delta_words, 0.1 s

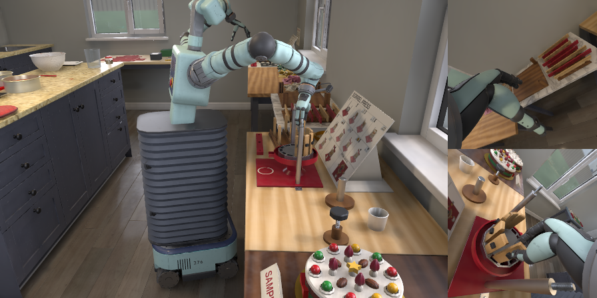R 293 439 1290, 0 100 0, -56 0 -83, 5, tips 13 30 105, 18 48 105, 3 47 106. L 91 200 2123, 0 100 0, -98 0 -20, 81, tips 13 10 103, 18 -89 104, 3 -90 105. Base. Camera 629, -1 39 92, 100 2 0

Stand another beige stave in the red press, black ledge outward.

R right 2 down 2 ccw 3 tipleft 1 close 5t501514495i500492497m500492496 L right 0 B500500500
